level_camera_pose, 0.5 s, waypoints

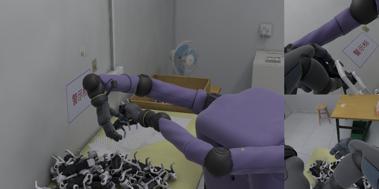R -84 703 1594, 70 71 9, -27 38 -88, 77, tips 18 -7 105, 26 86 107, 7 86 107. L -74 700 1685, -59 66 48, 45 75 -49, 23, tips 17 -19 106, 26 -58 106, 7 -58 106. Camera 1778, 0 34 94, 100 1 0
R479676648570571509473538412077t500500500i500500500m500500500 L481675671441566548545575451023t500500500i500500500m500500500

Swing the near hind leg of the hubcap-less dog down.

R478676647571569512476540411074t499503501 L482675672441566547544575450009t503470489i500519491m500510497
